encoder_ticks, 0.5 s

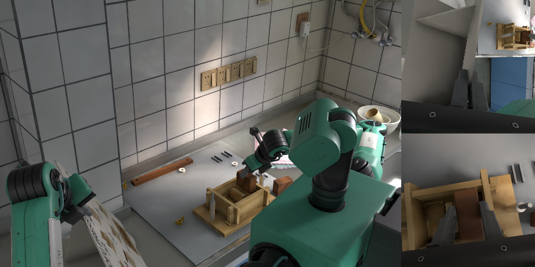R joints 56 76 -57 139 -126 84 70, 480 -342 151, 53 -9 -84, -17 -99 0, 33. L joints 109 82 -69 112 -51 91 28, 441 364 430, 24 -57 -78, -31 -81 50, 3. Torso joints 585. Base. Camera -224 778 1048, 55 -67 -49, -77 -64 1
2691,2918,1396,3633,618,3005,2847,33,3288,2983,1262,3317,1462,3085,2367,3,585,0,0,2048

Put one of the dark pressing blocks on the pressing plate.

2652,2921,1375,3631,568,2972,2860,1,3288,2984,1263,3317,1465,3084,2366,0,585,0,0,2048
